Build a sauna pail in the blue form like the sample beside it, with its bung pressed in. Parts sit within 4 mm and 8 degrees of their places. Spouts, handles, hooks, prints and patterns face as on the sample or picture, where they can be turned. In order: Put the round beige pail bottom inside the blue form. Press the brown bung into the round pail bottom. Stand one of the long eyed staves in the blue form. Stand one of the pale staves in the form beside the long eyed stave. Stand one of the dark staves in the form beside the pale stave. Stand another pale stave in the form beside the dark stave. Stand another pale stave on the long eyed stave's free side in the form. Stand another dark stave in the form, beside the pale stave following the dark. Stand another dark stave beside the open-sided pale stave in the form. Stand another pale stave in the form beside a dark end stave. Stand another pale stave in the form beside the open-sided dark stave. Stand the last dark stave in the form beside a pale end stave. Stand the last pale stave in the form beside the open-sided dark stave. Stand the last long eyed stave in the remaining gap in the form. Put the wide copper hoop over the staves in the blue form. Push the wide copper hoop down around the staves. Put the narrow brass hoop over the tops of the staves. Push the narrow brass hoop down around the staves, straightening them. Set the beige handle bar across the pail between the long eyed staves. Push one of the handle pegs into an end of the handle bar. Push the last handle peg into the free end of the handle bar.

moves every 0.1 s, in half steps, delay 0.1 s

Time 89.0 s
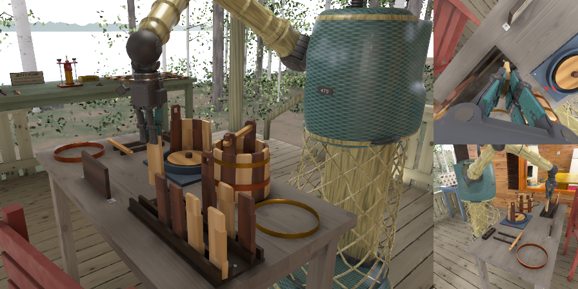C519 R454571478500600502533498594011e487458580

R499500559501462498500e479494559
R499500559501462498500e482494559
R502498558500462500500e484496560
R502498558500462500500e485496561
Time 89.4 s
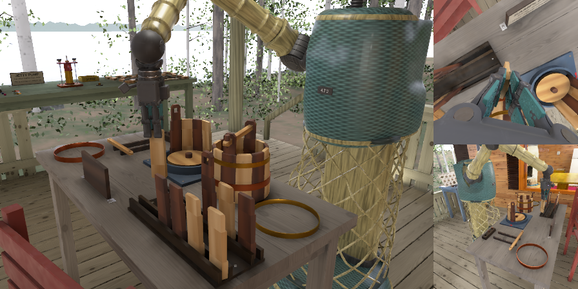C519 R454571490500600502508498600011e483457590

R501498560502460501500e485498561
R499498559502460501500
R499500559501462498500
R499500559501464498500
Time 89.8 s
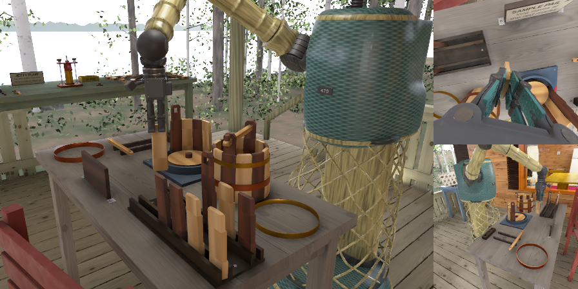C519 R454571504499600502475497597011e480456607

R499500559500462500500
R502498558500462500500e489506566
R502498558500462500500e489510566
R499498559502462501500e492510566
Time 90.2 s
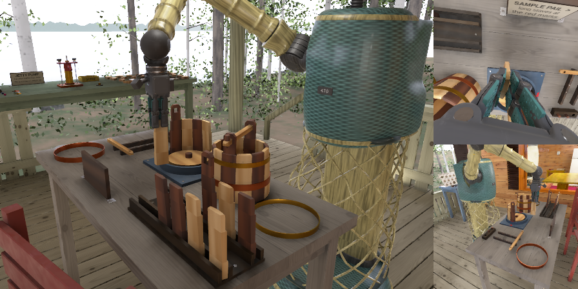C519 R454571515498600502452498588011e478457617

R499498559502462501500
R501498560501462498500
R502500558501462498500
R499500559500462500500
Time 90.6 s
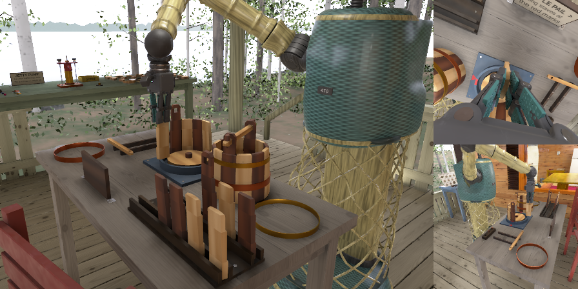C519 R454571530498600502427497568011e477459636

R500500557502462501500e499518569
R500498557502462501500
R500498554500464500500
R502502551500470500500
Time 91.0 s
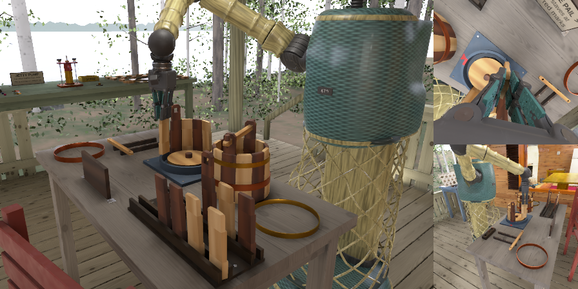C519 R454571541497600501412497547011e477462647

R503506547500478500500
R503512537503486500500
R503516530503494500500
R504512515e497512518
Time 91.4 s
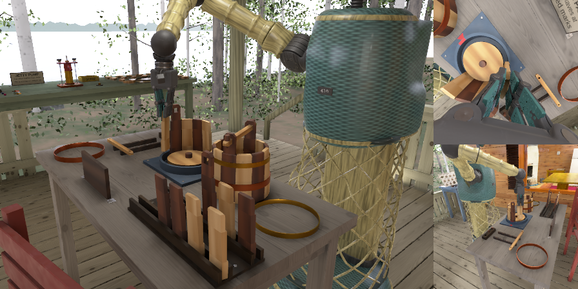C519 R454573551497600500405497531011e477466658

Re497508510
hold
hold
hold
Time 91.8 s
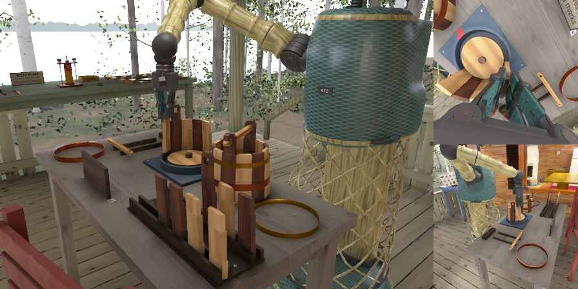C519 R455574553497600501405497530011e477467660

R500498500
hold
R500498500
R500498500
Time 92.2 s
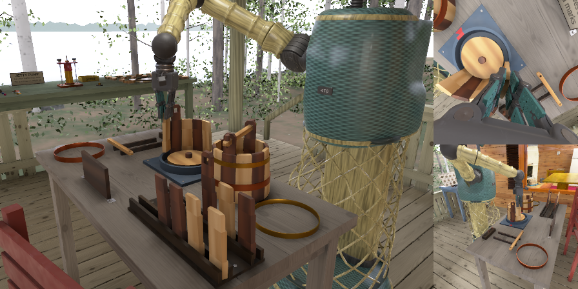C519 R454574553497600501405497531011e477467660

hold
hold
R503516502500506500500
R504532505500510500500
R505538506502508501500
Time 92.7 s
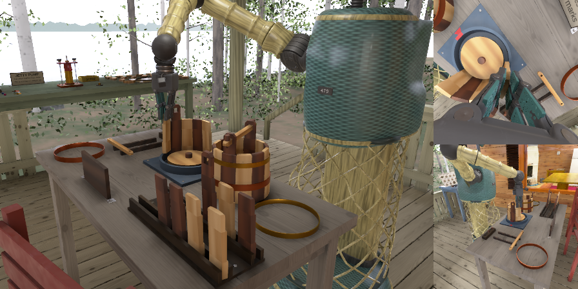C519 R455577554497600501406497534011e477468660

R505534504502508501500
R503528502
R504520501499502502500e494510498
R503510500e496510502
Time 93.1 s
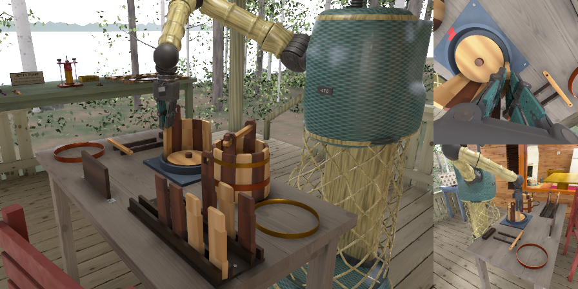C519 R455583554496600502407496538011e476468658

R502504501500502500500
hold
R501498498500500500500
R501498498500500500523
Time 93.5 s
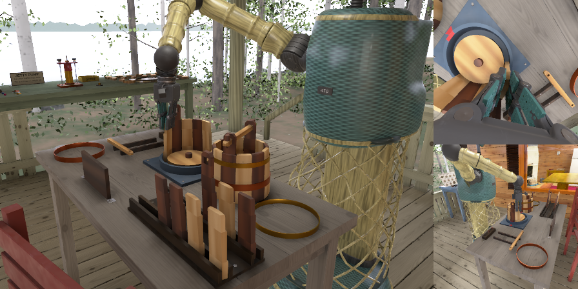C519 R455584555496600502408496538011e475469658

hold
hold
hold
R503496500
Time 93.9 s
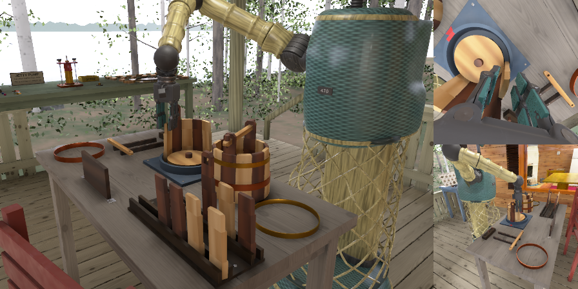C519 R455584554496600502408496539034e475469658

R502484501
R500468500
R501444498
R501424498500498500500e517482525
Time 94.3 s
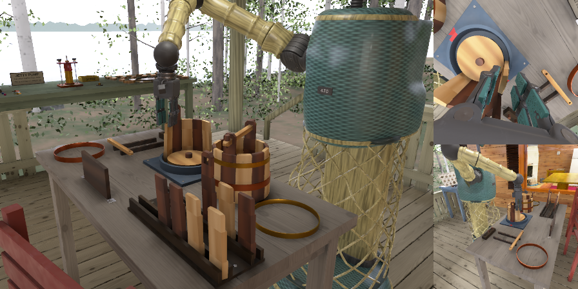C519 R455580555497600502408496539034e476468659

R503414500500492500500e517484527
R501416498500486500500e517482520
R501434486501486498500e512482501
R505460469501486498500
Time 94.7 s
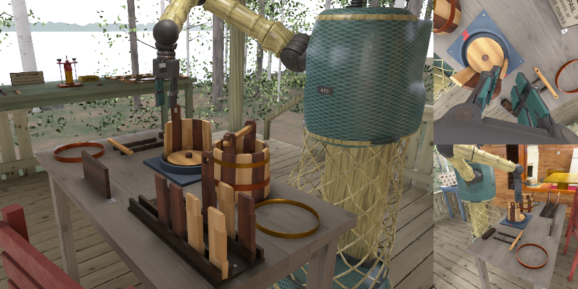C519 R456561554497600501405496531034e481463664

R506484448501484498500
R507500429498482499500
R509512410500478497500e480494411
R511514397498476499500e478498398
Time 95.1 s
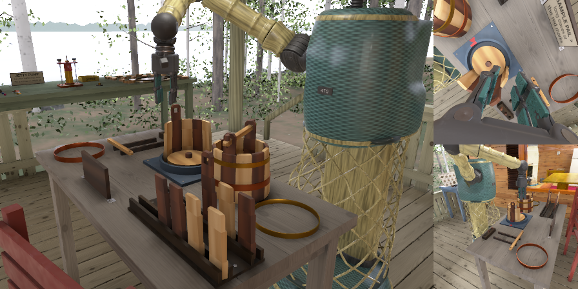C519 R457559539498600501402498517034e478460650

R511516389498476499500e480502394
R511514389498474499500e484506392
R513514391498474499500e488512395
R511514389498474499500e491516397
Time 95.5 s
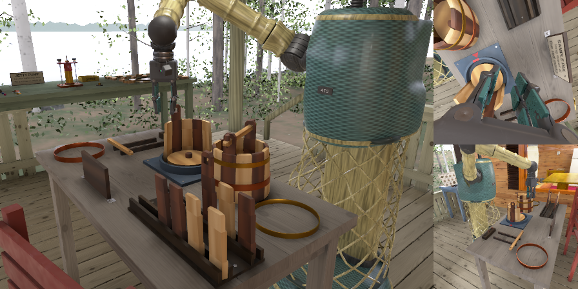C519 R459562519499600501400499501034e475461632

R511516389498474499500e494520396
R511516389498476499500e497524399
R510516391498476499500e499528400
R510516391498474499500e503530401
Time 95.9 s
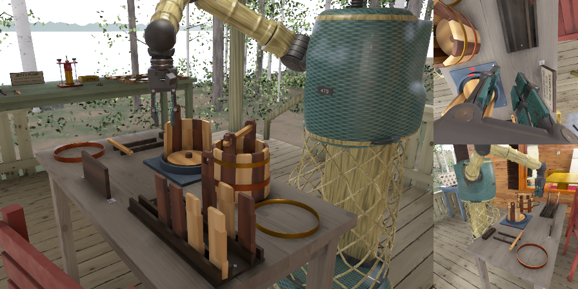C519 R461566492500600501402501480034e474466604

R510516391498474499500e507532401
R511516389498474499500e511538399
R510514391499474502500e516540400
R510514391499476502500e520542401
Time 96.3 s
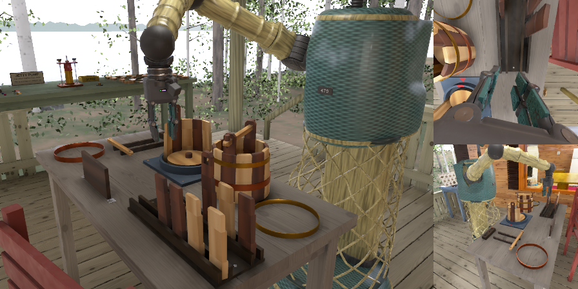C519 R464569469501600501408502461034e477474582

R510514391498476499500e524546399
R510516394498476499500e529548400
R509514403500476500500e531548409
R507512416499480502500
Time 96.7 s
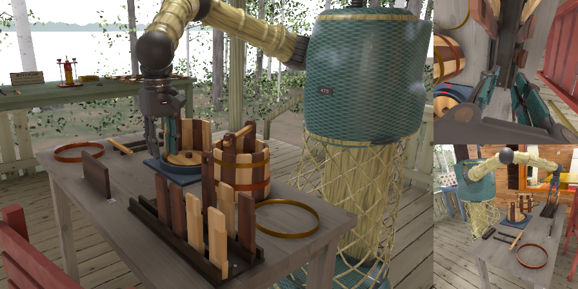C519 R466572446503600502416503445034e483485560

R504508436499486502500
R503506458499490502500
R500502480
hold
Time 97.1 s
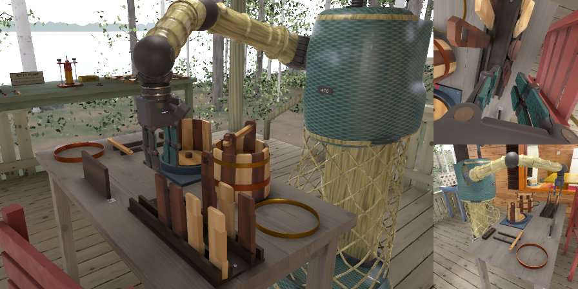C519 R467574436502600502421503439034e487490550

hold
hold
hold
hold
R500512500
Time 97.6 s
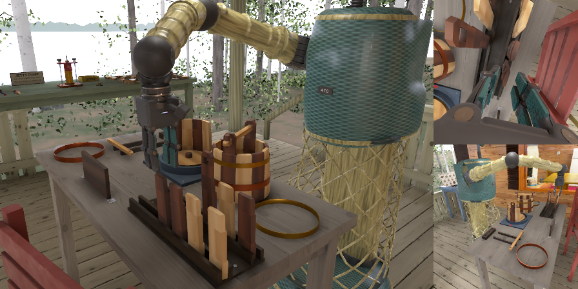C519 R467574436502600502421502439034e487490551

R500526500
R501542498
R501546498
R500538500e495524496
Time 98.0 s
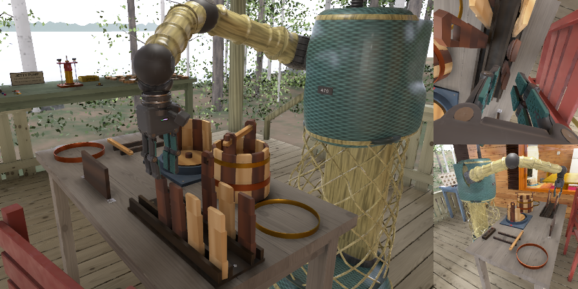C519 R467580436502600502421503439034e487493549

R500524500e494520501
R500512500e497510500
hold
hold
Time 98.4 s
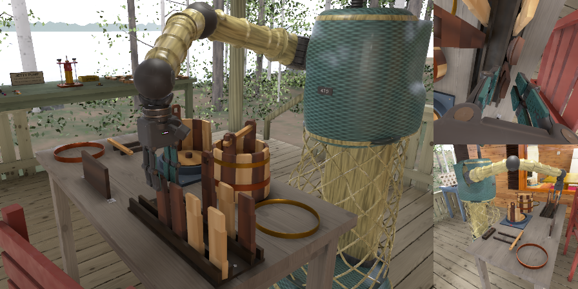C519 R467585436502600502421503439034e486496549

hold
R500500500500500500466
hold
hold
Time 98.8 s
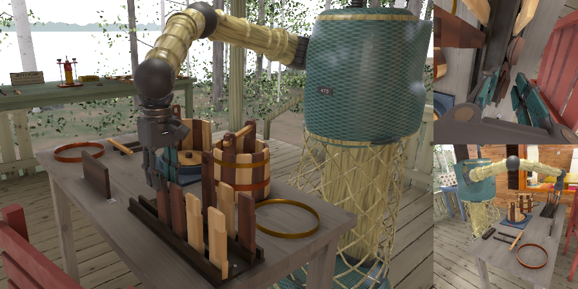C519 R467585436502600502421502439028e486496549

hold
hold
hold
R502496501
R502484501
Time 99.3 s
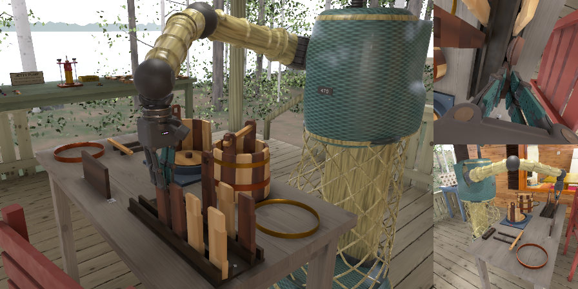C519 R467585436502600502421502439011e486496549

R500466500
R500442500
R501422498
R502404501500506500500e507458510
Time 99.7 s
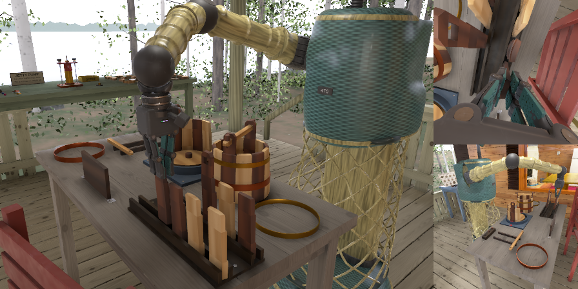C519 R467574436502600501421502439011e488489550

R502394501500510500500e509456511
R500394500500512500500e514454508
R502402501501512498500e516456505
R503424510501510498500e509462511
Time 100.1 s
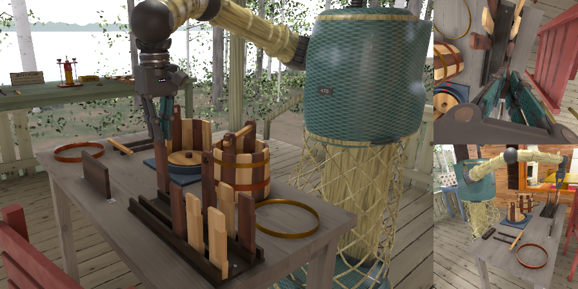C519 R467554436502600501417502445011e489482552

R504448522500510500500e498466526
R506480546500510500500
R511502567500510500500
R515516588500512500500
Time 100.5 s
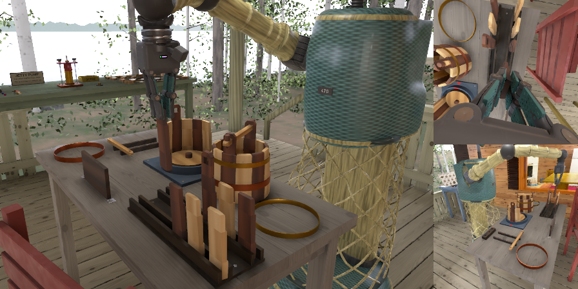C519 R468545443502600501413502451011e489474558

R520520599501512498500e465468596
R522524605501512498500e465474599
R522528605501514498500e472476596
R522526605501514498500e478476595
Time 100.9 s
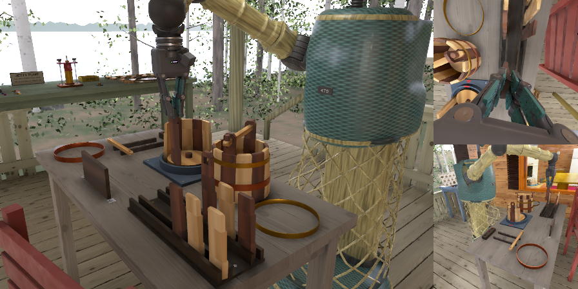C519 R473551467502600500408502461011e481465583

R525526605503514500500e480480592
R527526606503514500500
R525526605501512498500
R528526604501512498500e491488590
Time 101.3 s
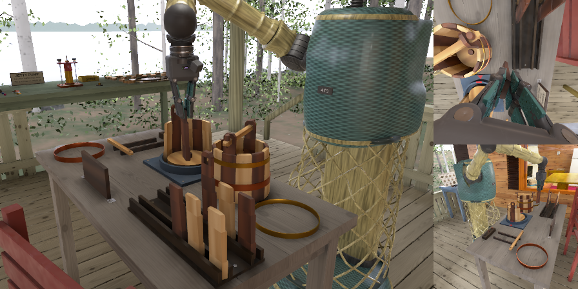C519 R478557490502600500405502470011e477460604

R529526603501514498500e492492589
R529528603501514498500e496494586
R531528604503514500500e498494588
R534526604503514500500e501496587
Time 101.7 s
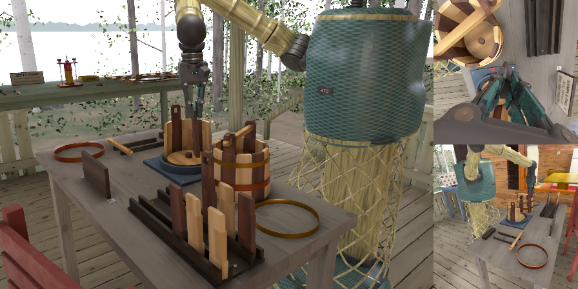C519 R484563512502600500402502480011e476459623

R533524601501512498500e504498587
R535526602501512498500e504504587
R533526601502514501500e505508585
R530526591502512501500
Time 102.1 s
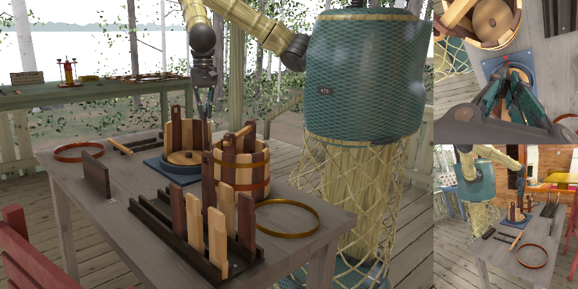C519 R492569534502600499401502490011e477459642

R526524576503508500500
R517522555501506498500
R507520535
R501512518
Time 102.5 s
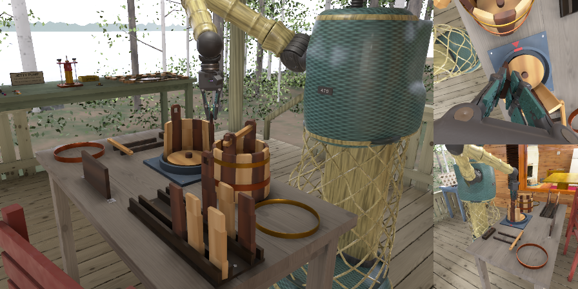C519 R496574547503600499400503495011e478462653

hold
hold
hold
hold
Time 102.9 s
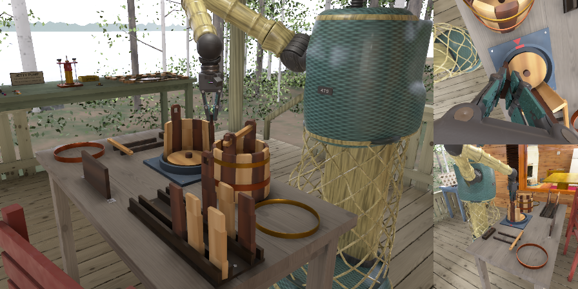C519 R496574548503600500400503495011e478462654

R499516502500494500500
R499530504500490500500e488520499
R498536506499490502500
R498534506499492502500
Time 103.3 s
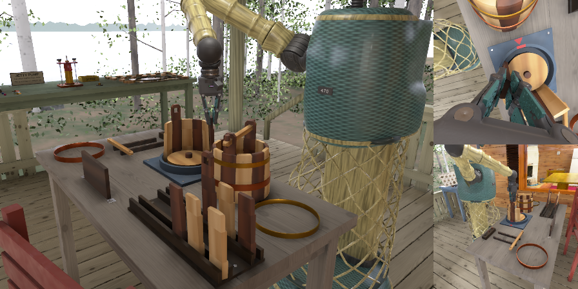C519 R495579549502600500401502489011e477465653

R499526504
R502520501500498500500
R500510500500498500500
R500504500
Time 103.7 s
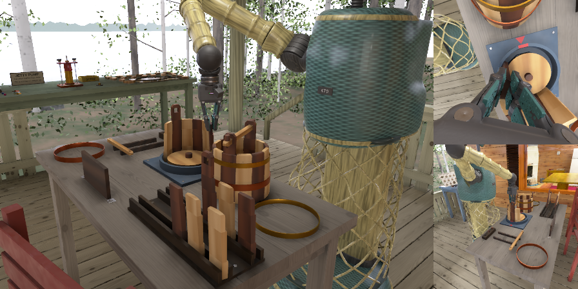C519 R495584549503600500401503487011e475466652

hold
hold
hold
hold
hold
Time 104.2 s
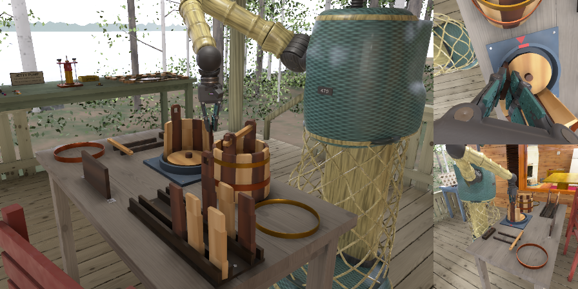C519 R495584549503600500401503486011e475466652

R501500498
hold
hold
hold
R500500500500500500523
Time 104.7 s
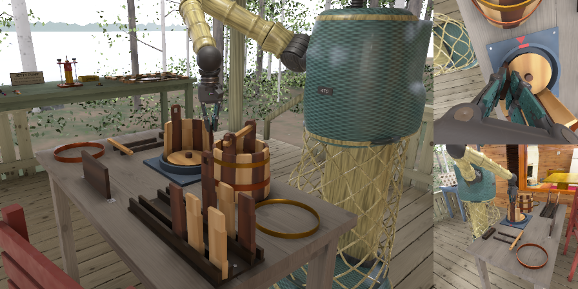C519 R495584549503600500401503486011e475466652

hold
hold
hold
R503496500
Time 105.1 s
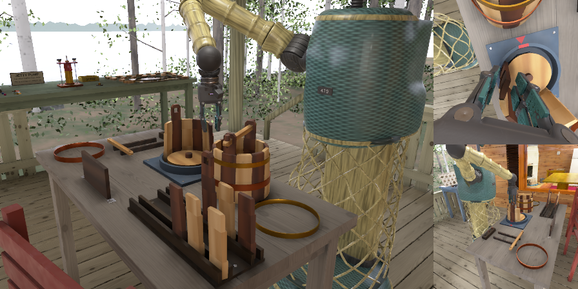C519 R495584549503600500401503486034e475466652

R501484498
R500468500e507492517
R500448500e511490525
R502438497500502500500e515482523
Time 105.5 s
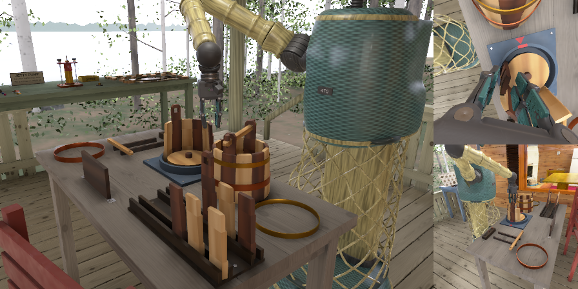C519 R495579549503600500401503487034e476465653

R499444484500508500500
R497460470500516500500
R493478455500524500500
R491490444500532500500
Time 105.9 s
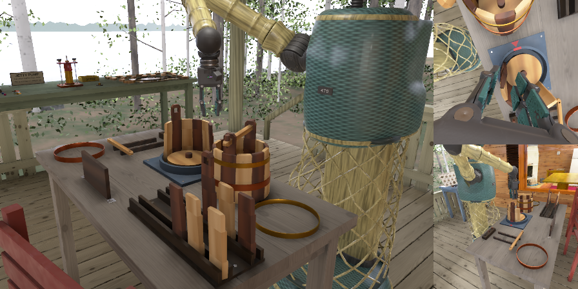C519 R494569543502600499400502498034e479459652

R490494439502536501500e501478431
R490494436502536501500
R491494434500536500500
R491494434499538502500
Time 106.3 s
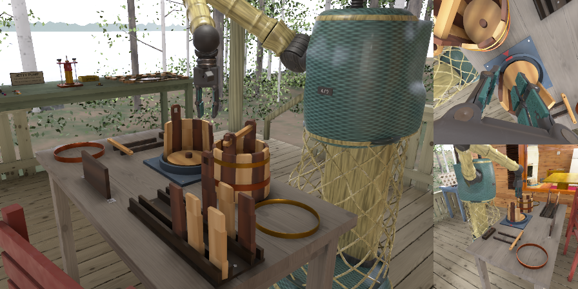C519 R492567530502600500403502525034e480454636

R490494436499538502500e507482433
R491492434499538502500e507486436
R489492433499538502500
R488494435500536500500
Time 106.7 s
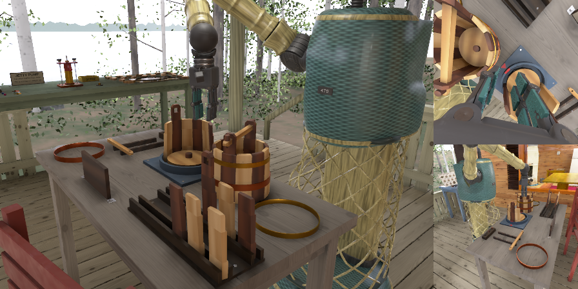C519 R490566516501600499414501551034e482450621

R490494436500536500500
R491494434499538502500e514490436
R491492434499538502500e514492436
R490492436500538500500e517494436
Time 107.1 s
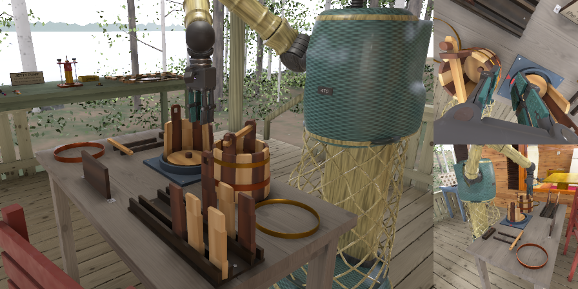C519 R487565502500600499432501573034e485448607

R490494436500538500500e518494434
R489494433502536501500e520496435
R489494433500536503500e520498435
R490494436499538502500
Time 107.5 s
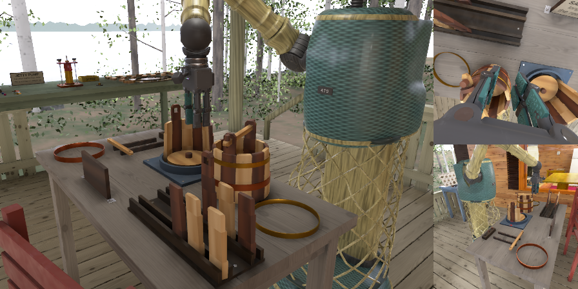C519 R485563487500600500454500589034e489448592

R490492436500538500500
R490492436500538500500
R491494434500538500500
R489494433499536502500e521512441
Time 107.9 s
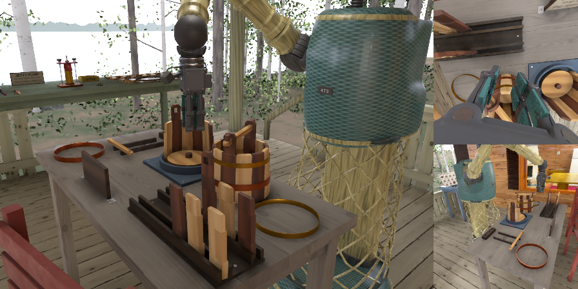C519 R482562473500600501482499598034e494448579

R488494435500536503500e521514441
R490494436502538501500
R490494436500538500500
R490494436500536500500
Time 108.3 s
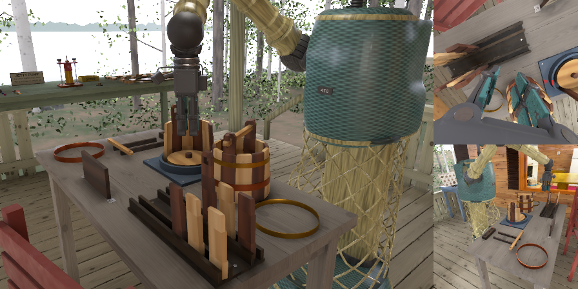C519 R480561461500600502506498600034e498451569

R490494436500538500500
R491496434500538500500e522528442
R491496434500538500500e521532444
R490500436499536502500e522534442
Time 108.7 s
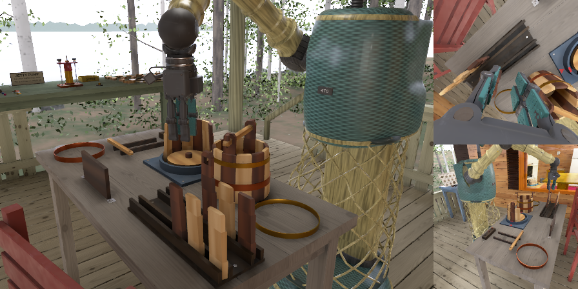C519 R478559445501600502537498593034e504458552

R489510440499536502500e521536444
R492522447500538500500e519542447
R491536454500538500500e515544452
R492546460500536500500e513546455
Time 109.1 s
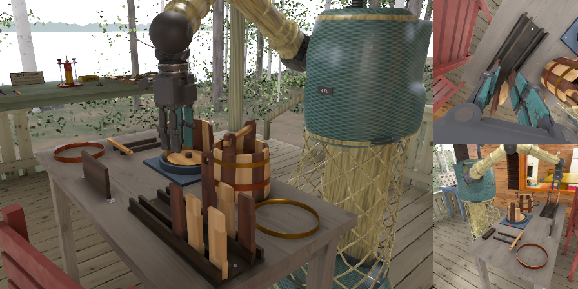C519 R475564433502600502562497579034e508467541

R495548466500532500500e511544461
R498542472500528500500e509540467
R497532480499522502500e506528478
R498520486499516502500e505518486
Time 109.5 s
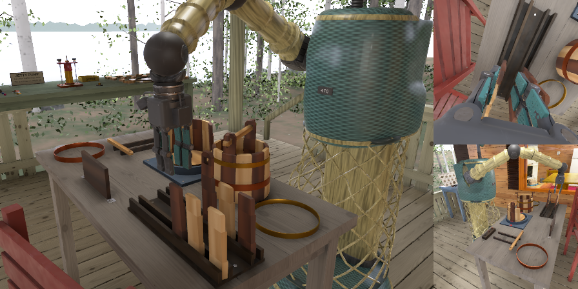C519 R475572427503600502576497565034e510474534

R499510494e500510493
hold
hold
R500498500
hold
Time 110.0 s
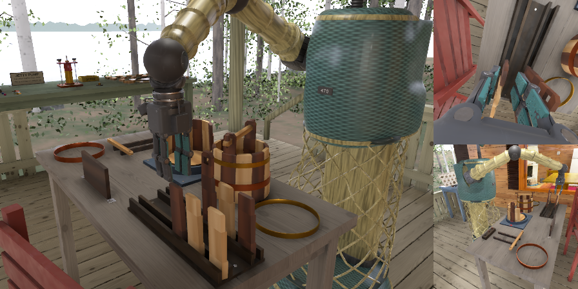C519 R474574426502600501579497561034e510477533

hold
R500512500
R500526500
R500542500
R500546500
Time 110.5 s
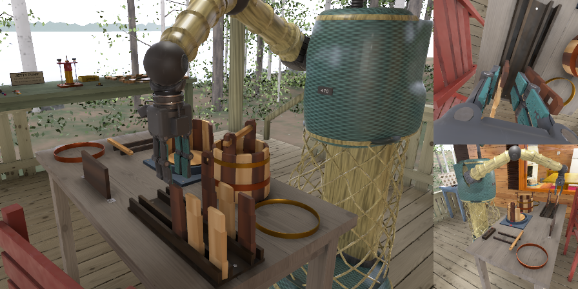C519 R474577426502600501579498561034e510478532

R503538500
R503524500
R502512501
R500504500
